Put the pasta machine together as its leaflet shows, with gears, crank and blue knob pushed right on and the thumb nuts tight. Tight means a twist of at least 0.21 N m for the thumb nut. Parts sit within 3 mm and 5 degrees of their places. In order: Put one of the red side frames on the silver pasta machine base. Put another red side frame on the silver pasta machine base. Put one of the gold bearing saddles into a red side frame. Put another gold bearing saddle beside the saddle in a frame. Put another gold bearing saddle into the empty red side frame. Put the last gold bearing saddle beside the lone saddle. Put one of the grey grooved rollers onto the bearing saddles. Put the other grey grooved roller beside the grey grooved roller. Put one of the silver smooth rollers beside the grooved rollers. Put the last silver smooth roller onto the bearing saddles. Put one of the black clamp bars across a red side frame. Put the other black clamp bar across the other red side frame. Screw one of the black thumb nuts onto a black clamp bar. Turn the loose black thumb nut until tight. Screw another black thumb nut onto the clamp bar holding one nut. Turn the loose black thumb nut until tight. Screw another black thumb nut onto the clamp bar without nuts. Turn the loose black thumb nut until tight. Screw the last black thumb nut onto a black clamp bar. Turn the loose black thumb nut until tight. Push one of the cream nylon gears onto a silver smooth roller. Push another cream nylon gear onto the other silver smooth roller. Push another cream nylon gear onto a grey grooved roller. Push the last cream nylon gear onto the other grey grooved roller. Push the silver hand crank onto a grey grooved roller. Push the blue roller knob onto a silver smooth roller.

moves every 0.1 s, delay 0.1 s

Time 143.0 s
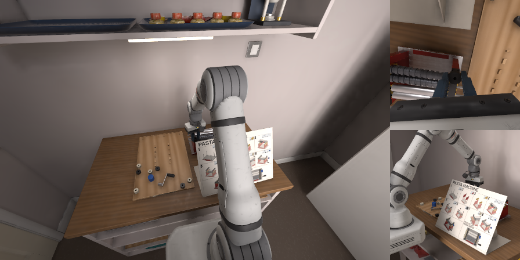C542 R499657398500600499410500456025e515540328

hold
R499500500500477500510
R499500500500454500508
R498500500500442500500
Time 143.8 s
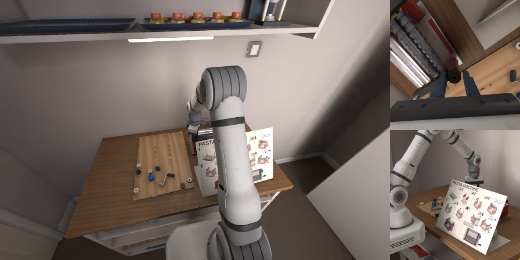C542 R499657398500600500481500402033e515540328

R500500500500441500500
R500500500500441500500
R500499500500441500500
R500500499500441500500
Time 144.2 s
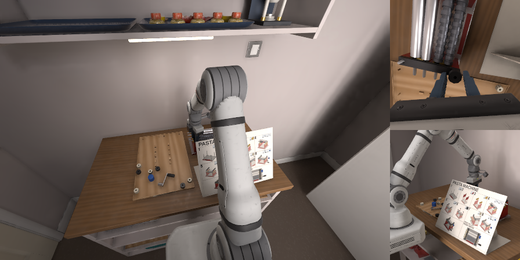C542 R499657398500600500560500420033e515539328

R500500500500441500500
R500500500499440500500
R500499500499440500500
R500500500500441500500
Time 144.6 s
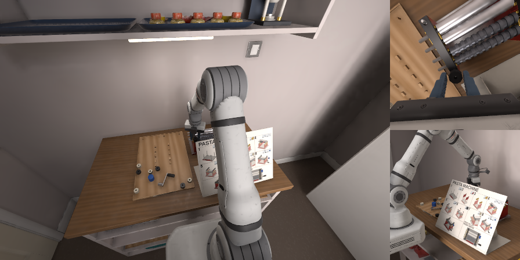C542 R499657398500600500600500490033e515540328

R500500500500441500500
R500500499500441500500
R500500500500440500500
R500500500500440500500
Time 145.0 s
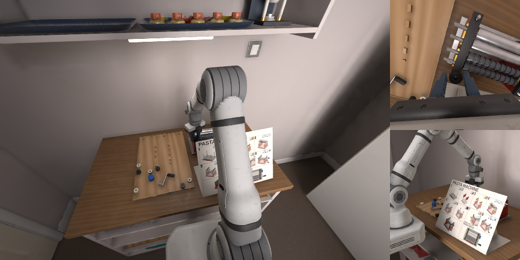C542 R499657398500600499574500567033e515540328

R500499500500441500500
R500500500500441500500
R500500499500441500500
R501500499500440500500
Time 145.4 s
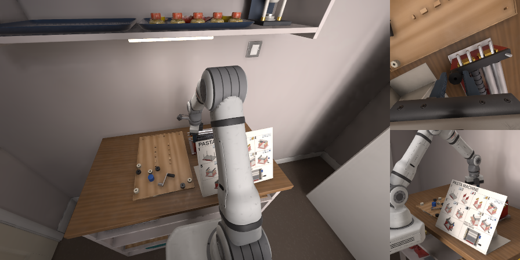C542 R499657398500600499500501600033e515540328

R500499500500441500500
R500499500500441500500
R500500500500441500500
R500500500500440500500
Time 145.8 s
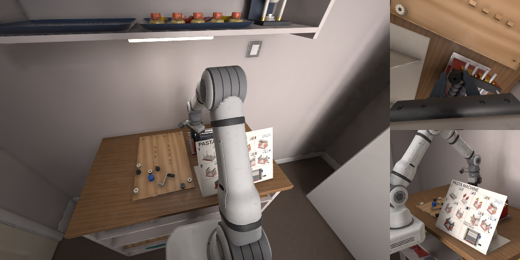C542 R499657398500600499426501568033e515540328

R500500500500448500467
R500500500500487500500
R500500500500530500500
R499500500501554501500
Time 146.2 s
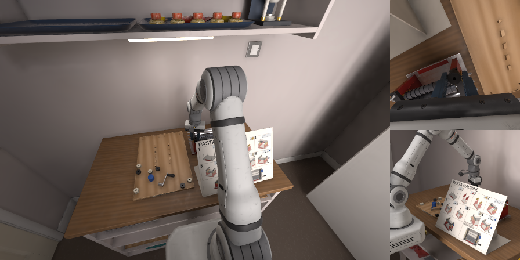C542 R499657398501600500401501514026e515540328

R499500500501559500500
R499500500500560500500
R499500499500560501500
R499500499500560500500
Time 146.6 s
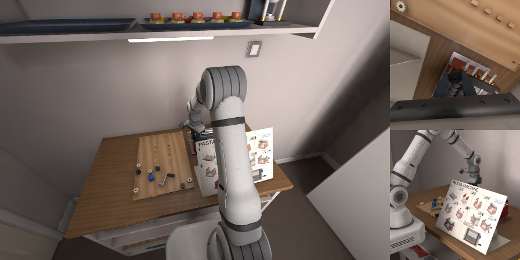C542 R499657398501600500448501585025e515540328

R499500499500560500500
R499500499500560500500
R499499499500560500500
R499499499501559500500
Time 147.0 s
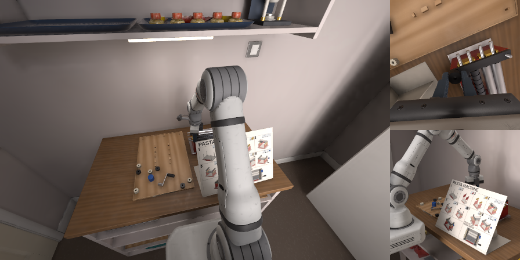C542 R499657398501600500519500598025e515540328

R499499499501559500500
R499499499501560500500
R499499499501560500500
R499499499501560500500
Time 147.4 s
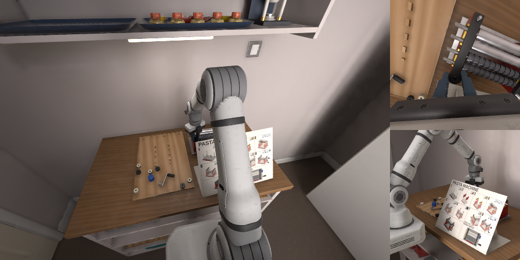C542 R499657398500600499585500553025e515540328

R499499499501559500500
R499499499500560500500
R499499499500560500500
R499499499500560500500
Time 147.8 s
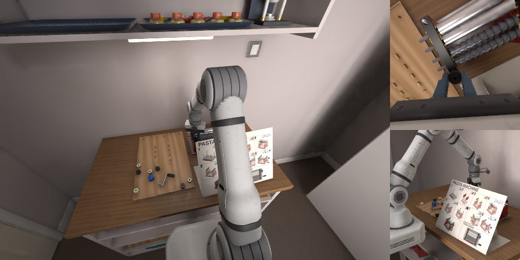C542 R499657399500600499596500472025e515540328

R499499499500559500500
R498499499500559500500
R498499499500560500500
R498499499500560500500
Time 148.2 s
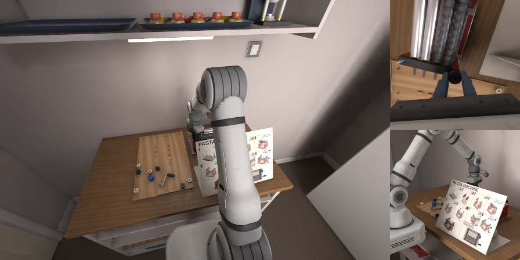C542 R499657399500600499544499410025e515540328

R498499499500560500500
R498499499500559500500
R498499499500559500500
R498499499500560500500
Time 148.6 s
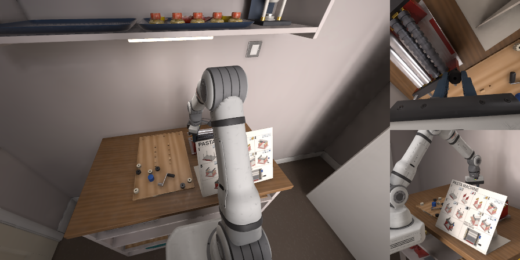C542 R499657398500600500454500411025e515540328

R498499499500556500500
R498499499500537500500
hold
hold
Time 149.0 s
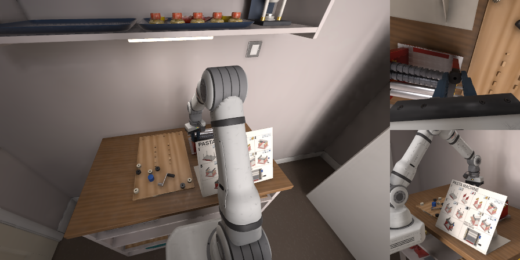C542 R499657398500600500411500454025e515540328

hold
R500500500500500500500
hold
hold
hold
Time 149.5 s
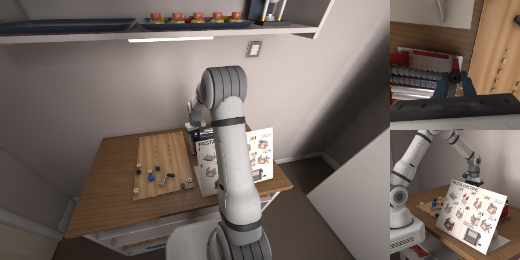C542 R499657399500600500410500457025e515540328

R499499500500477500510
R499499500500453500508
R499499500500441500500
R499499499500440500500
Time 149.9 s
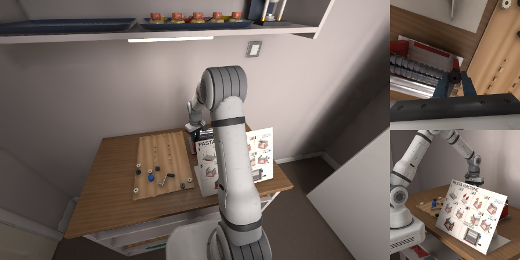C542 R499657398500600500427500432029e515540328

R500499499500441500500
R500500500500441500500
R500500500500441500500
R500500500500440500500
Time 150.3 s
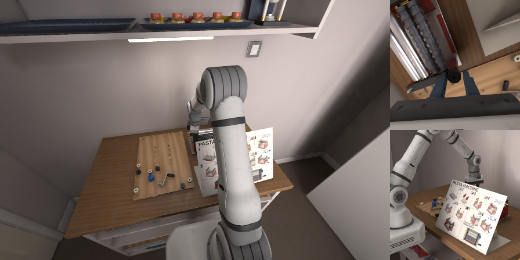C542 R499657398500600500502500400033e515539328

R500499500500440500500
R500499500500441500500
R500500500500441500500
R500500500500441499500
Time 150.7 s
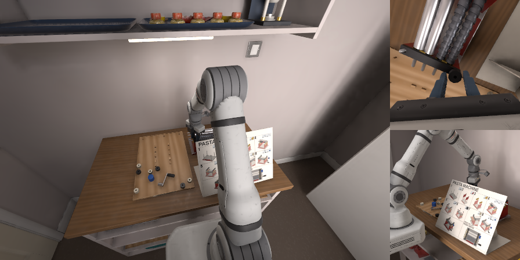C542 R499657398500600500575500434033e515539328

R500500500500440499500
R500500500500440500500
R501500500499441500500
R501500499500441500500
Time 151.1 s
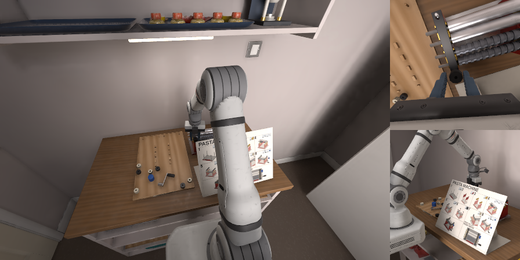C542 R499657398500600500599500512033e515539328

R500500500500441500500
R500499500500440500500
R500499500500440500500
R500500500500441500500
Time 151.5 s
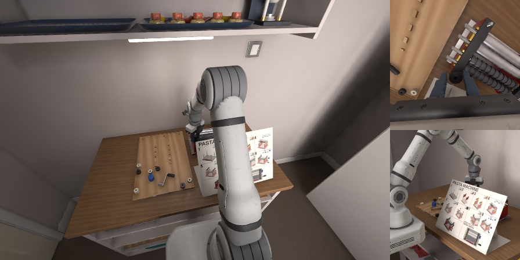C542 R499657399500600500558500581033e515540328

R500500499500441500500
R500500500500441499500
R500500500500440500500
R500500500500440500500
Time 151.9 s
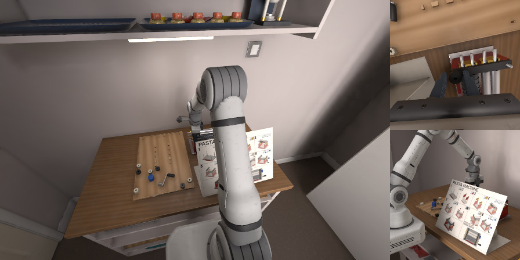C542 R499657398500600500479500598033e515540328

R500500500500441500500
R500499500500441500500
R500499500500441500500
R500500500500448500467
